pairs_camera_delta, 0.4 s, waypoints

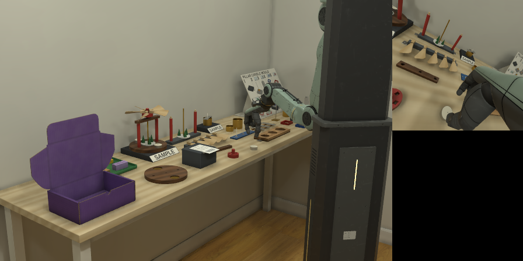R 278 9 2370, -1 96 26, -47 -24 85, 32, tips 20 21 149, 19 91 150, 8 52 90, -13 48 80. Base. Camera 735, 0 -96 -27

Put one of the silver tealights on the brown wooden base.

position x=+16 y=+25 z=+12 rotation rx=+0.5 ry=-0.3 rz=-0.6 grip=+1 thumb thumb_x=+0 thumb_y=+0 thumb_z=+0 index index_x=+0 index_y=+0 index_z=+0 middle middle_x=+0 middle_y=+0 middle_z=+1 ring ring_x=+0 ring_y=+1 ring_z=+0 | base forward=+0 left=+0 turn_left=+0.0
